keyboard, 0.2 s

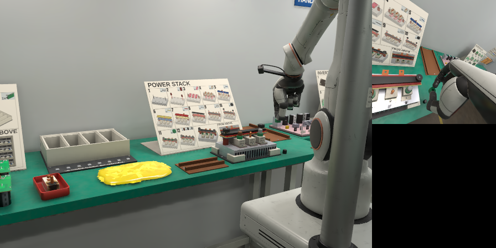R 363 264 1247, 1 100 3, 14 -3 99, 4, tips 25 48 154, 26 83 157, 9 64 89, -14 61 79, -31 59 72. Base. Camera 398, 0 22 97, 100 -2 0

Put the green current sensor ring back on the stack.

> a20 r1 s6 e4 x4
